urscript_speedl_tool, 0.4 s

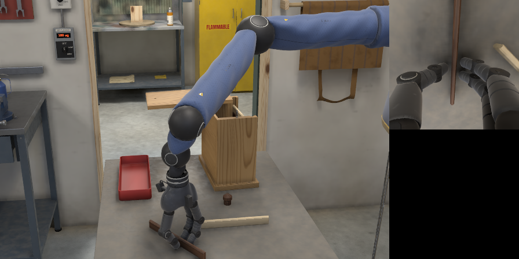R -44 773 1226, 4 100 2, 74 -4 67, 21, tips 0 -23 177, 15 21 178, -15 21 178. Base. Camera 797, 0 34 94, 100 1 0

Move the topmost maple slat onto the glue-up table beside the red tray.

speedl(in_tool([0.000, 0.004, -0.059, 0.00, 0.00, 0.00]), a=5)
rq_move(219)
set_thumb([0.000, 0.000, 0.000])
set_index([0.000, 0.000, 0.000])
set_middle([0.000, 0.000, 0.000])
set_base([0.000, 0.000, 0.000])
